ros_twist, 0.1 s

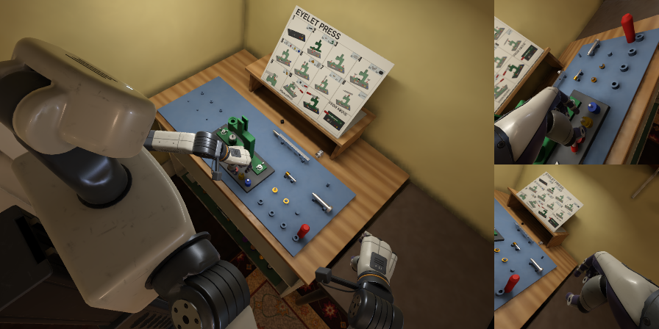R 419 -361 274, 32 12 -94, 89 31 34, 22, tips 15 21 124, 15 72 125, 6 43 74, -10 40 66, -21 39 60. L 424 84 75, 7 0 -100, -86 51 -7, 15, tips 15 -26 124, 15 -68 126, 6 -43 73, -10 -40 65, -21 -39 59. Base. Camera 71 -276 961, 38 35 -86, 74 -67 5

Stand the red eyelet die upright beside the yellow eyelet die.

right_twist: {linear: {x: 0.000, y: 0.000, z: 0.000}, angular: {x: 0.00, y: 0.00, z: 0.00}}
right_gripper: {position: 0.021}
right_thumb: {thumb_x: 0.000, thumb_y: 0.000, thumb_z: 0.000}
right_index: {index_x: 0.000, index_y: 0.000, index_z: 0.000}
right_middle: {middle_x: 0.000, middle_y: 0.000, middle_z: 0.000}
right_ring: {ring_x: 0.000, ring_y: 0.000, ring_z: 0.000}
right_little: {little_x: 0.000, little_y: 0.000, little_z: 0.000}
left_twist: {linear: {x: -0.002, y: -0.002, z: 0.023}, angular: {x: 0.00, y: 0.00, z: 0.00}}
left_gripper: {position: 0.018}
left_thumb: {thumb_x: 0.000, thumb_y: 0.000, thumb_z: 0.000}
left_index: {index_x: 0.000, index_y: 0.000, index_z: 0.000}
left_middle: {middle_x: 0.000, middle_y: 0.000, middle_z: 0.000}
left_ring: {ring_x: 0.000, ring_y: 0.000, ring_z: 0.000}
left_little: {little_x: 0.000, little_y: 0.000, little_z: 0.000}
cmd_vel: {linear: {x: 0.000, y: 0.000}, angular: {z: 0.00}}
